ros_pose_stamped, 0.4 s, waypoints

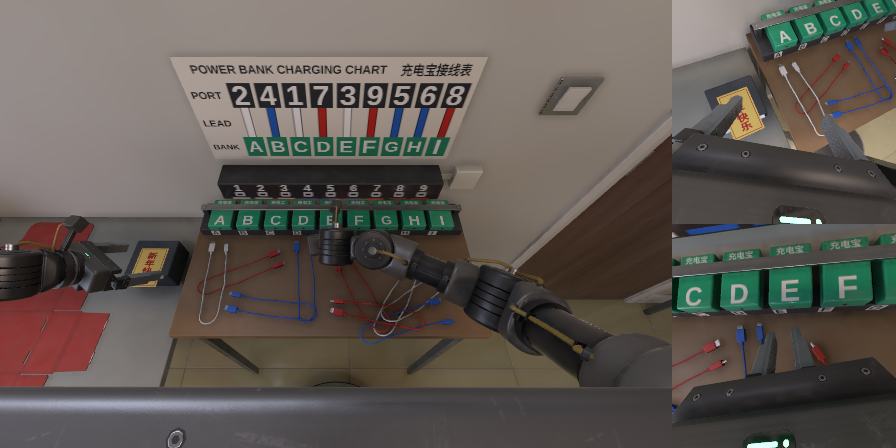R 542 22 71, 57 11 -82, 19 -98 0, 21. L 426 441 168, 50 -35 -79, -58 -82 0, 110. Base. Head 0 56. Camera 121 1 771, 56 0 -83, 0 -100 0
right_pose: {position: {x: 0.5424, y: 0.0216, z: 0.0713}, orientation: {x: -0.948, y: -0.091, z: -0.303, w: 0.027}}
right_gripper: {position: 0.0214}
left_pose: {position: {x: 0.4262, y: 0.4407, z: 0.1684}, orientation: {x: 0.901, y: -0.285, z: 0.310, w: 0.098}}
left_gripper: {position: 0.1100}
base: {forward: 0.0000, left: 0.0000, turn_left: 0.000}
head: {pan: 0.001, tilt: 0.978}

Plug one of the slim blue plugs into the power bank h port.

right_pose: {position: {x: 0.5568, y: 0.0763, z: 0.0489}, orientation: {x: -0.952, y: -0.067, z: -0.299, w: 0.022}}
left_pose: {position: {x: 0.4261, y: 0.4406, z: 0.1684}, orientation: {x: 0.901, y: -0.286, z: 0.311, w: 0.098}}
